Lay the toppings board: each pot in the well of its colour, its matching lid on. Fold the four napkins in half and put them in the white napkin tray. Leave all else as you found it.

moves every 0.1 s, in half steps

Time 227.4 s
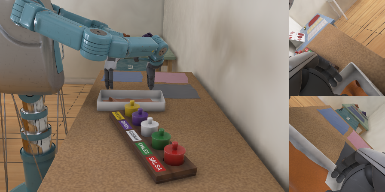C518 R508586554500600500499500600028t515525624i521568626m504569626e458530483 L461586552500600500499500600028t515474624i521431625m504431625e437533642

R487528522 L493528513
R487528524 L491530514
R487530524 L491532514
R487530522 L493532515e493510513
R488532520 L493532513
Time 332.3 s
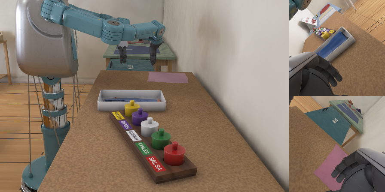C518 R513575639500600500507500600030t515524625i521570625m504569626e463528566 L470575644500600500480500598030t515475624i521430625m504431625e435528730

R496508520500526500500 L533506575500478500500
R496508520500526500500 L535506575500476500500
R496510520500526500500 L535508575500476500500
R496510520500526500500 L534508577500476500500
R494512519502526500500 L534508577500476500500e477492540
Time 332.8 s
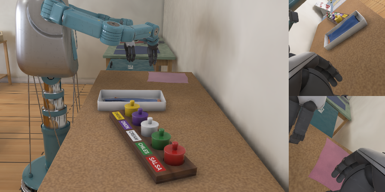C518 R512578645500600500531500595030t515524625i521570625m504569626e463529565 L479577664500600499460501592030t515475624i521430625m504431625e429528743

R495512521502524498500 L535508575502476500500
R498514520500526498500 L535510573502476500500
R499516522500526500500 L537514567500474500500
R501518525500526500500 L539518564500472500500
R503520525500526500500 L540520560500470500500
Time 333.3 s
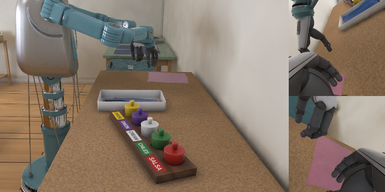C518 R512582651500600500552500585030t515524625i521570625m504569626e463531567 L490580682500600500439500580030t515475624i521430625m504431625e424528750

R503520523500526500500 L543522556500468500500
R503520523500526500500e504506521 L543524554500466500500
R503520523500526500500 L541524554500468498500
R503520525500526500500 L541524556500468498500
R501520523500526500500 L543524556500468500500
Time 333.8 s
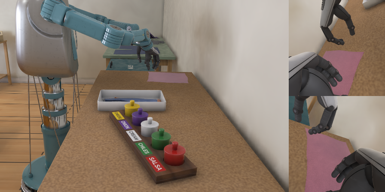C518 R512587657499600500571500570030t515524625i521570625m504569626e463534574 L501586696500600499419500558030t515475624i521430625m504431625e422530751

R501520523500524500500 L543524554500468500500
R503520523500524498500 L541524554502468498500
R504518521500522498500 L536522549502472498500e508500492
R502514519500520500500 L530518541500476500500
R501510515500514500500 L522512529500482500500
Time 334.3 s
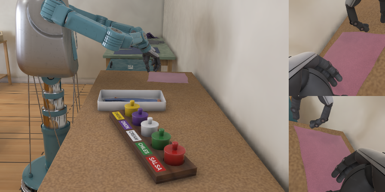C518 R513592662500600501584500555030t515524625i521570625m504569626e463537581 L511592709499600499407500536030t515475624i521430625m504431625e424531749

R500508508498510500500 L516508520500488498500
hold
hold
L500500500
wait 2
R504506501 L504506501
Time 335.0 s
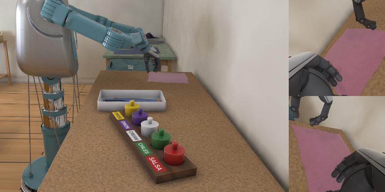C518 R513593663500600500585500552030t515524625i521570625m504569626e463538583 L512593711500600500405500532030t515475624i521430625m504431625e424532748

R506512501 L510510502
R508518502 L514516501
R510522502 L518522500
R512526503 L520526502
R512530503 L522526503
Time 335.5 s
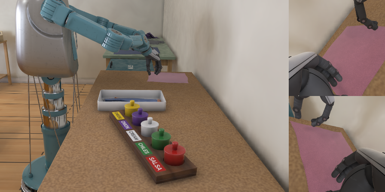C518 R515597663500600500585500552030t515524625i521570625m504569626e462540586 L516597711500600500405500533030t515475624i521430625m504431625e427534743

R510530502 L520528502
R508530502 L516530501
R506526499 L510528500
R504524499 L508526500
R502518500 L506518499
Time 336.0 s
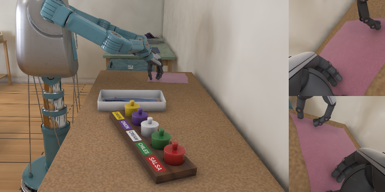C518 R517605664500600500585500552030t515524625i521570625m504569626e461543589 L520605711500600500405500533030t515475624i521430625m504431625e430537735

R502512500 L502514500
hold
Rt500501499
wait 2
Rm500501500
R494504499 L496504501
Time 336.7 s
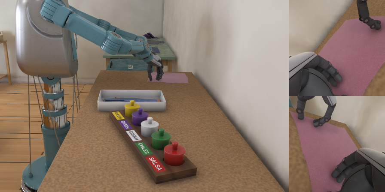C518 R518606664500600500585500552031t515523624i521570625m504569625e460543590 L520606711500600500405501532030t515475624i521430625m504431625e430538733

R484504497e501500488 L485504501t501501501
R472504496e498502479 L469504499
R458504495500498500500e495506474 L455504498500498502500
R448504495t501504500i500497500m500497500e492510470 L446504496t501504501
R442504494500498502500t501505499i500496499m500497499 L439504497t501505500
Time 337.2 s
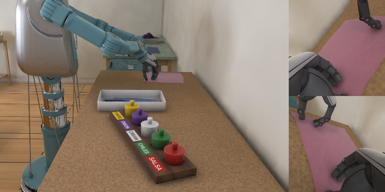C518 R509606663501600500585499553027t515527624i521568625m504571626e460544584 L511606711500600500405500532027t515473624i521430625m504431625e425538743

R440504493m500497499 L435504496500498500500t501505500
R440504493500498502500t500502500i500498500m500497499 L435504496t501505500e461498549
R441504491t500499501i500500501 L437504497t501505501
R441504491500498502500t500498501i500501501m500498500 L437504497t501506501
R440504493 L435504498500498502500t501504501
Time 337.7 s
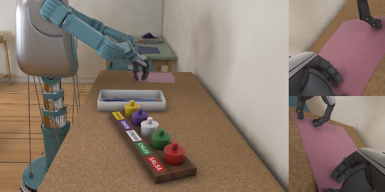C518 R494606661501600500584499554024t515529624i521569626m504568625e457548577 L495606710501600500405501531029t515475624i521430625m504431625e414538755

R438504493500498502500m500499500 L435504498t500497500i500502500m500501500
R438504493500498502500e491508484 L437504497t500496500i500503500
R440504493t500498500 L437504497m500502500
R440504493498498502500 L435504496500498502500m500502500
R441504491498496502500 L435504498m500502500
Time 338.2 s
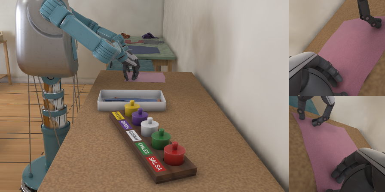C518 R479606660501600500583499556025t515528624i521569626m504567625e454550573 L479606709501600500404501530022t515470624i521432625m504432625e404539763

R441504491 L435504496t500502500m500502500
R440504493 L435504496
R438504493500498502500 L435504496500498502500
R439504491e491510494 L437504499t500502501
R441504491498498502500 L437504499t500502501e466494517
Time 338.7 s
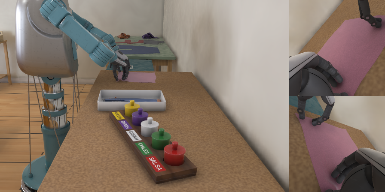C518 R464606659501600501582499557026t515527624i521570626m504567625e451554571 L464606708501600500404501529022t515470624i521433625m504432625e393540768

R441504491498498502500 L435504496e466492517
R438504493 L435504496502498502500
R438504493500498502500 L435504496
R442504492 L439504497500498502500
R450504493498498502500 L445504498
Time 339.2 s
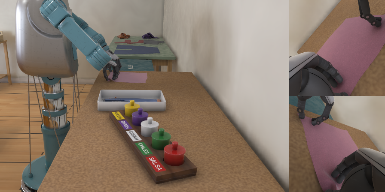C518 R450606657501600501581499558026t515527624i521570626m504567625e447558571 L448606707501600500404501528022t515470624i521433625m504433625e384539772

R460504493498498502500 L457504499
R470504496498498502500 L469504499
R480504496 L480504500
hold
hold
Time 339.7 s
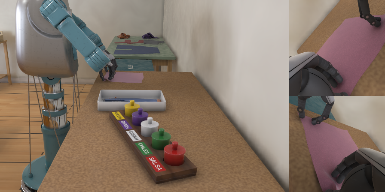C518 R445606657501600501581499559027t515527624i521571626m504567625e445560571 L443606707501600500404501528022t515470624i521433625m504433625e380538773

hold
R496494499500498502500 L495490503500502502500
R498482500t500494501i500502500m500505501 L496474501500508502500t500508501i500494501m500495501
R504466501500496500500t500484501i500513500m500515501e518482504 L498460500500514500500t500517501i500485501m500485501
R506458501498494500500t500479501i500520500m500520501 L501456496500518500500t500522500i500479500m500481500
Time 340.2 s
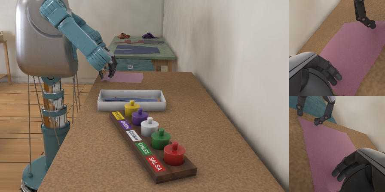C518 R445601657500600501579499561044t515518625i521577626m504576626e447559571 L443600707500600500406500535043t515482625i521423626m504424626e380535774

R516460501498490500500t500483500i500516500m500517500 L502464492500524500500m500484499
R527466506500486500500i500509499 L501476488500528500500t500510499m500490499
R541476511500482500500 L501486486500530500500
R546482512500478502500 L501488486500530500500i500499500
R550484513500478500500 L501488486500530500500
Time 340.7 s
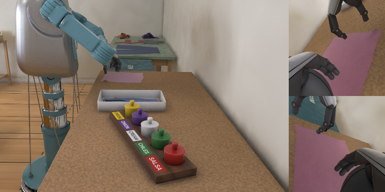C518 R454594659500600500569500573070t515505625i521589625m504589626e453551570 L443595704500600500418500557069t515495624i521411625m504411625e381530776

R551484511500478500500 L501486486500528500500
R551484511500478500500 L501486484500528500500
R550484513502478500500e522460494 L501488484500530502500e523484499
R550484513502478500500 L500492482500530502500e525486497
R551486511500478500500 L502496480500530500500
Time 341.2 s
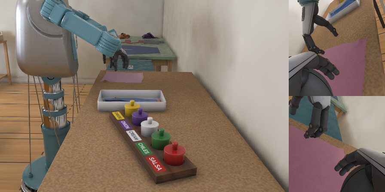C518 R467589662500600500553500585070t515504625i521589625m504589626e458542568 L443592699500600500436500577070t515496624i521411625m504411625e386527775

R548488513500478500500 L501500478500528500500
R544490516500478500500 L501502476500530500500
R539494519500478500500 L503504476500530500500
R535498520502478500500 L503504476500530500500
R532502521502478500500 L501504476500528500500
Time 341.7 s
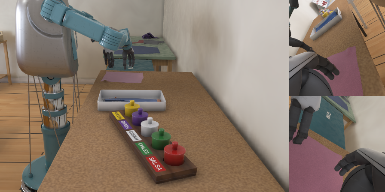C518 R478588666500600500534500594070t515504625i521589625m504589626e462535571 L443592693500600500460500592070t515496624i521411625m504411625e394527773

R533504519500478500500 L501502476500528500500
R534502522500478498500 L501502476500530500500
R532502521500478498500 L501502476500530500500
R532502521500478500500 L501502476500530500500
R533502519500480500500 L503502476500528500500
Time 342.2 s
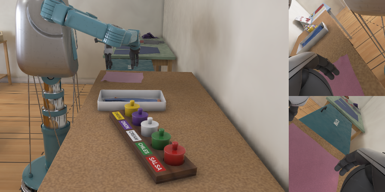C518 R487588672500600500515500599070t515504625i521589625m504589626e464533579 L444593687500600500486500599070t515496624i521411625m504411625e402529768

R529502519500482500500 L503502478500526502500
R523502515500484500500 L502502482500522502500
R518500512500488500500 L501502486500516500500e519498490
R511500506500492500500 L500502490500510500500
R505500503
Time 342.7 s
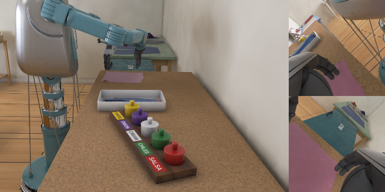C518 R491589675499600500503500600070t515504625i521589625m504589626e465533586 L444593683500600500501500600070t515496624i521411625m504411625e408529764

R502500500500498498500
hold
R500502500500500500500
R500502500
hold
R500502502t500498500i500502501m500502500 L500502500t500503500i500497500m500497500
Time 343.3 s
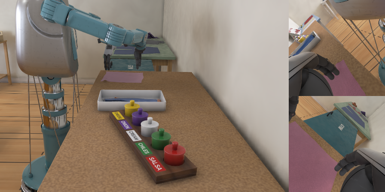C518 R492589675500600500503500600070t515504625i521589625m504589626e465533586 L444593683500600500501500600070t515496624i521411625m504411625e409529764

R501508504 L500506500
R502516509500502500500i500501500 L502512498500502500500
R501520513 L502516498
R502524517 L500520498500502498500
R504528517500502500500 L501522496500504498500
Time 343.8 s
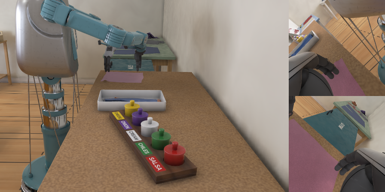C518 R492593678500600500504500600073t515503625i521591625m504591626e464535589 L444597682500600500502500600075t515498624i521408625m504408625e409531763

R502530517 L501522496
R502530517500502500500 L502522498500502500500
R503530515500502498500 L502524498500502500500
R504532511 L500524498
R501532506e495508513 L500522500
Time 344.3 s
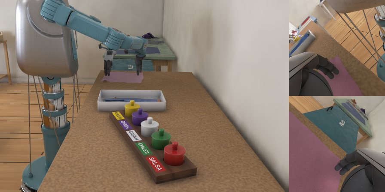C518 R493601682500600500505500600073t515503625i521591625m504591626e462539595 L445603682500600500505500600075t515498624i521408625m504408625e410534761

R500526502 L500518500
R500520500 L500516500
R500516500 L500510500
R502510500 L500506500
hold
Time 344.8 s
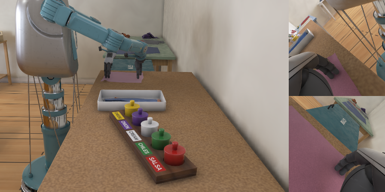C518 R493606682500600500505500600073t515503625i521591625m504590625e461541597 L445606682500600500505500600075t515498624i521408625m504408625e409536761

Rm500501500
Li500499500m500499501
Rm500502500
Rt500502500i500497500m500498500 Lt500496500i500503500m500503501
Rt500504500i500495500m500495500 Lt500494500i500505500m500505500
Ri500495500
Rt500504500i500495500 Lt500495500i500505500m500505500
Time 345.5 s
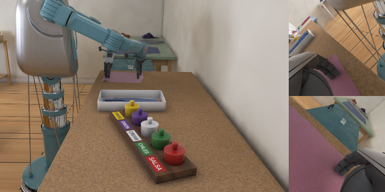C518 R493606682501600501505499600068t515504624i521586625m504589625e461541597 L445606681500600500505500600068t515494624i521412625m504410625e409536761

Rt500504500i500495500m500495500 Lt500495500i500505500m500505500
Rt500505500i500495500 Lt500495500i500505500
Ri500495500m500495500 Lt500495500i500505500m500505500
Rt500505500i500495500m500495500 Lt500495500i500505500m500505500
Rt500505500i500495500 Li500505500m500505500
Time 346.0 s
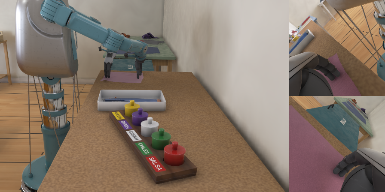C518 R493606682501600500505500600060t515507624i521579625m504585625e461541597 L445606681500600500505500600058t515488624i521416625m504413625e409536761

Rt500505500i500495500m500495500 Lt500496500i500505500m500505500
Rt500505500i500495500m500495500 Lt500496500i500505500m500505500
Rt500505500i500495500m500495500 Li500505500m500505500
Rt500505500i500495500m500495500 Lt500496500i500505500m500505500
Rt500505500i500494500m500495500 Li500505500m500505500
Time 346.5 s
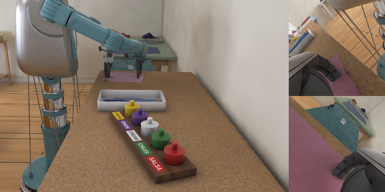C518 R493606682500600501505499600050t515511624i521575626m504578625e461541597 L445606681500600500505500600051t515484624i521419625m504418625e409536761

Rt500505500m500495500 Lt500496500i500505500m500505500
Rt500505500i500494500m500495500 Li500505500m500505500
Rt500505500i500493499m500495500 Lt500496500i500505500m500505500
Rt500505500i500492499m500495500 Li500505500m500505500
Rt500505500i500492499m500495500 Lt500496500i500505500m500505500
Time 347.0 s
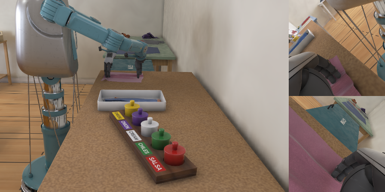C518 R493606682500600500505500600038t515517624i521568625m505571625e461541597 L445606681500600500505500600043t515480624i521421626m504423625e409536761

Rt500505500i500495500m500495500 Lt500496500i500505500m500505500
Rt500506500i500496500m500495500 Lt500496500i500505500m500505500
Ri500496500m500496500 Lt500496500i500506500m500506500
Rt500507500i500495500m500496500 Lt500496500i500506500m500506500
Rt500502499i500495500m500496500 Lt500496500i500506500m500506500
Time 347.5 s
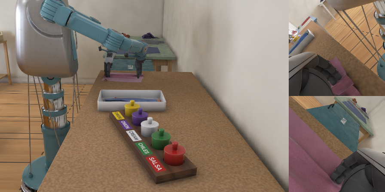C518 R493606682500600500505500600029t515519625i521561625m505564625e461540597 L445606681500600499505501600033t515475625i521426626m504428626e409536761

Ri500495500m500496500 Lt500496500i500507500m500501500
Ri500495500m500496500 Lt500496500i500507500
Ri500495500m500496500 Lt500496500i500507500
Ri500494500m500496500 Lt500496500i500503499
Ri500493499m500495500 Lt500496500
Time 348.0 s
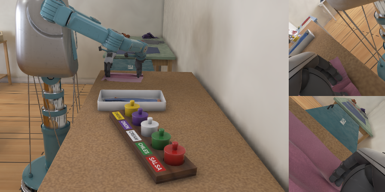C518 R493606683500600501505499600022t515520624i521556627m505558625e461541597 L445606681500600499505501600025t515469625i521429626m504428626e409536761

Ri500496499m500495500 Lt500495500
R499506496i500498499m500495500 Lt500495500
R499506496m500495500 Lt500495500i500501500
Rm500495500 Lt500494500
Rt500504500i500498499m500499499
Rt500509499i500494498m500498498 Lt500496498i500503499m500502499
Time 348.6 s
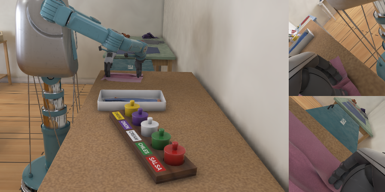C518 R493606683501600501505499600016t515522624i521552625m505553625e461541597 L445606682500600500505500600021t515465626i521430626m504428626e409536761

Rt501514498i499492497m500497498 Lt501491497i500507499m500505499
Rt501513497i499492497m500495498 Lt501486495i500510498m500506499
Rt501511498 Lt501486495i499509498m500505499
Ri500495498m500496499
Rt500508499i500494499
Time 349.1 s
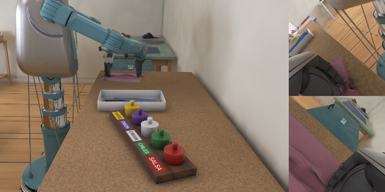C518 R493606682500600500505500600001t516531623i521546623m504549624e461541597 L445606682500600500505500600003t515454621i521439624m504434624e409536761

Rt500509498m500496499
Ri499494498m500496499
Rt501511498i499494497m500494499
hold
Rm500494498 Lt501496499
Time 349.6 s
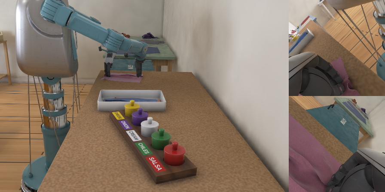C518 R493606682500600500505500600000t516533624i520542623m503547625e461541597 L445606682500600500505500600002t515454621i520438624m504434624e409536761

Rt501510497
Rm501495498
Rt500510497 Lt501495498
Li500504499m500502499
hold
Rt500509497i500497499m500496498 Lt501497499i500503500m500501500
Rt499499500i501510503m500509501 Lt500509502i500495501m500495501
Rt499484501i502529505m500527502 Lt500527504i500484502m500486502
Rt499476501i501535503m500536501 Lt501531503i501478501m500484501
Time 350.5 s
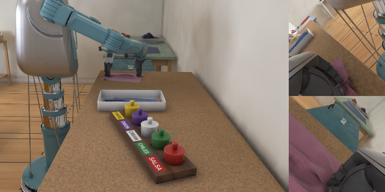C518 R493606682501600500505500600006t516531624i521549625m504554625e461541597 L445606682500600500505500600013t515462623i521436624m504431624e409536761

Rt500477501i500535500m500532500 Lt500530501i501477501m500483501
Rt500488500i498528498m501523498 Lt500524499i501482500m501487500
Ri498526496m501515498 Lt500519498i500487499m501490500
Ri498520496 Lt500513498i500490499
Ri500504500m500500501 Lt500501500m500495500
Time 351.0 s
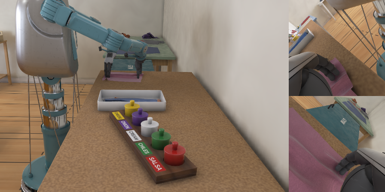C518 R493606682500600500505500600069t515508625i520593623m505591624e461541597 L445606682500600500505500600070t515497623i521410625m505415625e409536761

Ri501493502m499494501 Lt500494501i500502500
Rt501504500m499499501 Li500506501
Rt501509500i501491502m500498501 Lt500499501i500504501
Rt501514499i500491501m500497500 Lt500492501i500507501m500502501
Rt501516498i500491500m500495500 Lt501485499i500511500m500507500
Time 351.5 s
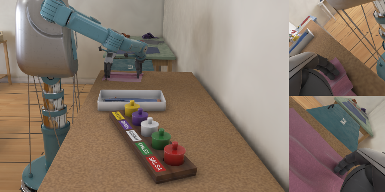C518 R493606682501600500505500600058t515513624i521582625m504590625e461541597 L445606682500600500504500600066t515494625i521413625m504413625e409536761

Rt501512499 Lt501478498i500515499m500509499
Rt500506500i500496500m500494500 Li500513499m500509499
Rt500500501m500494500 Li500511499m500508500
Ri500499500 Lt500498500m500507501
R500504498m500496500 Lt499502501i500505500
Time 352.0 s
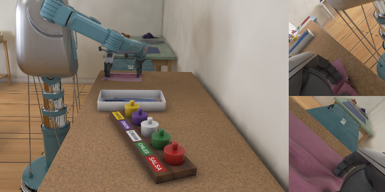C518 R493606682500600500505500600041t516524624i521576625m504584625e461541597 L445606681500600500505500600032t516473623i521426625m505426625e409536761

Rm500497500 L500502502t499503501m500503500
R500502498t499498500 L499500504t499503501m500503500
R500496498 L499496504i500502500m500503500
R500490498t499498500m500498500 L500490502t500502500
R500484500t500494500i500501500m500496500 L502484498t500503500i500499500m500499500
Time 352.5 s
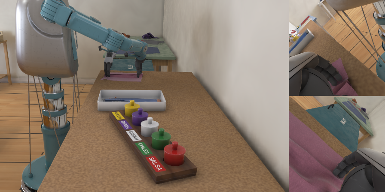C518 R493605682500600500505500600041t515523624i521576625m504581625e461540597 L444605682500600500505500600032t515476624i521429625m505429625e409536761

R500482500t500489500i500507500m500501500 L500482498t500508500i500493500m500493500
R500480500t500488500i500509500m500504500 L500482500t500513500i500488500m500487500
R500482500 L500482502t500512500i500489500m500488500
R500488500 L500482500
R500494500 L500486500
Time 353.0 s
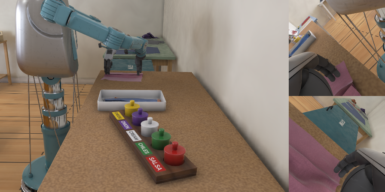C518 R493601682500600500505500600059t515510624i521584625m504584625e462538596 L444600682500600500505500600058t515490624i521417625m505416625e409533762

L502490500
hold
L500498500e504492501
R500500500
L500498498
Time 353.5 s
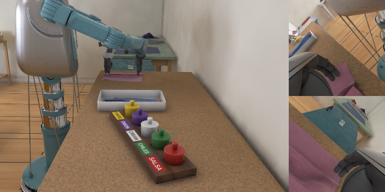C518 R493600682500600500505500600060t515510624i521585625m504584625e462538595 L445599682500600500505500600060t515491624i521416625m505415625e410532762

hold
hold
R500504502 L500504502
R500506502 L499508504500498500500
R499510504500498500500 L501514504500496500500
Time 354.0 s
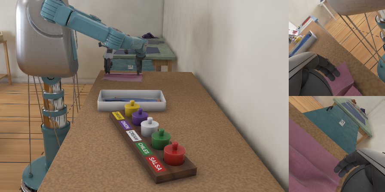C518 R493601682500600500505500600060t515510624i521585625m504584625e462538596 L445600682500600500504500600060t515491624i521416625m505415625e410532762

R499514504500496500500 L503518505500496500500
R499518504 L503520505
R500518502500498500500 L501522504500498500500
R502516500 L500520502
R500512500 L500516502
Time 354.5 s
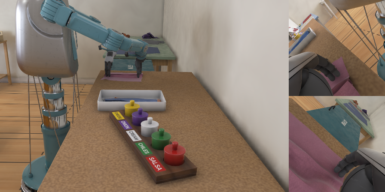C518 R493605683500600500503500600060t515510624i521585625m504584625e461540598 L445605683500600500502500600060t515491624i521416625m505415625e409535762

R500510500 L500512500
R500508500 L500510500
hold
Li500499501
Rm500501501 Lm499500501
Rt500500501
Li500498500
Rt500506500i500495500m500495500 Lt500494500i500504500m500505500
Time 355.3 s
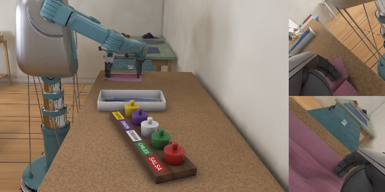C518 R493606683500600500503500600060t515509625i521585625m504583625e461541599 L445606683500600500502500600059t515491624i521417626m504416625e409535762

Rt500504500
Ri500495500 Lt500494500i500505500m500505500
Rt500505500i500495500m500495500 Lt500496500i500505500m500505500
Ri500495500m500495500 Lt500496500m500505500
Ri500495500m500495500 Lt500496500i500505500m500505500
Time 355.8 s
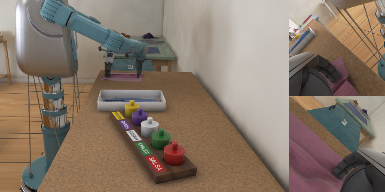C518 R493606683500600500503500600051t515511625i521577625m504579625e461541599 L445606683500600499502501600049t515484624i521419626m504421625e409536762

Ri500496500m500495500 Lt500496500m500505500
Rt500505500i500496500m500495500 Li500505500m500505500
Ri500496500m500495500 Lt500497501i500505500m500505500
Rt500505500i500496500m500495500 Lt500497500i500506499m500506499
Rt500506500i501496500m500495500 Lt500496500i500506500m500506500
